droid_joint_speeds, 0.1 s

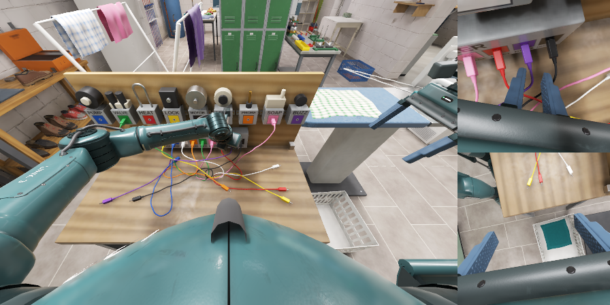R joints 95 85 -82 97 118 -98 -73, 380 -403 316, -3 43 -90, 100 1 -2, 110. L joints 70 18 -87 85 49 -64 49, 559 -9 111, 45 -21 -87, -42 -91 0, 23. Torso joints 453. Base. Head 0 49. Camera 107 0 578, 66 0 -75, 0 -100 0

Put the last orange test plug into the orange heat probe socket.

[0.00, 0.00, 0.00, 0.00, 0.00, 0.00, 0.00, 0.00, 0.03, 0.25, -0.01, 0.26, 0.29, 0.19, -0.64, 0.79, -0.001, 0.000, 0.000, 0.00, 0.00, 0.00]
